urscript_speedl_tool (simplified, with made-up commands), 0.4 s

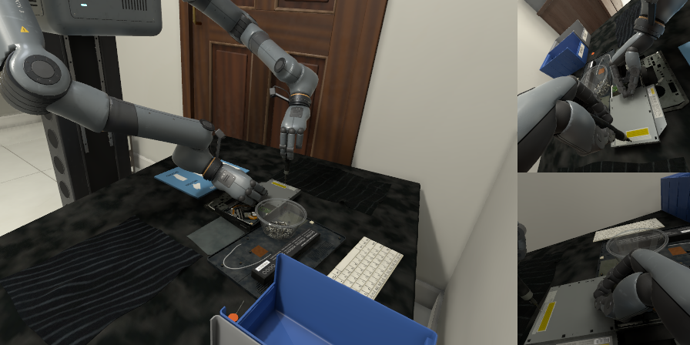R 36 427 748, 64 63 45, 58 -1 -82, 0, tips 17 42 123, 24 54 125, 6 44 71, -13 41 63. L 108 339 836, 4 100 -3, 22 2 97, 8, tips 17 -34 123, 24 -58 124, 6 -59 124, -14 -43 56. Base. Camera 960, 3 44 90, 100 -7 0

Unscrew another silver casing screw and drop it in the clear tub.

right: speedl(in_tool([0.000, 0.000, 0.000, 0.00, 0.00, 0.00]), a=5)
right: rq_move(255)
right: set_thumb([0.000, 0.000, -0.002])
right: set_index([0.000, 0.000, 0.000])
right: set_middle([0.000, 0.000, 0.000])
right: set_ring([0.000, 0.000, 0.000])
left: speedl(in_tool([-0.004, 0.000, 0.000, -0.07, -0.04, -1.24]), a=5)
left: rq_move(255)
left: set_thumb([0.000, 0.000, 0.000])
left: set_index([0.000, 0.000, 0.000])
left: set_middle([0.000, 0.000, 0.000])
left: set_ring([0.000, 0.000, 0.000])
set_base([0.000, 0.000, 0.000])
